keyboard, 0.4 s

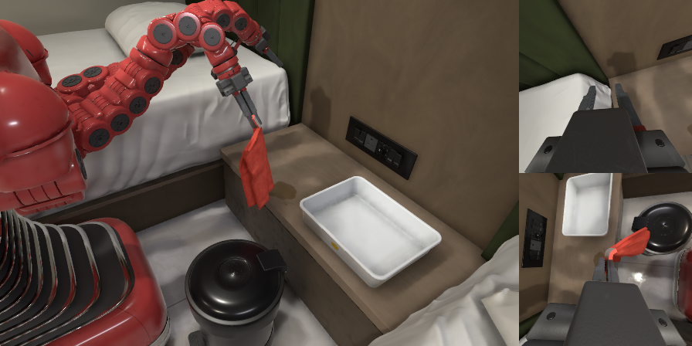R 0 442 779, 47 86 -21, -80 32 -51, 3. L 67 406 1150, 56 68 47, 44 23 -87, 36. Camera 1043, 1 62 79, 100 -2 0

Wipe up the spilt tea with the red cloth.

R> x3
